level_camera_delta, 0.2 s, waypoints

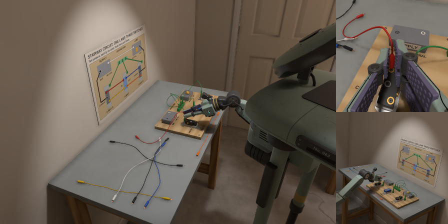R 81 738 1129, -89 43 14, 15 -1 99, 7. Base. Camera 823, -1 54 84, 100 2 0

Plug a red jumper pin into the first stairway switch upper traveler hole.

R504512499499501497493 B500500500
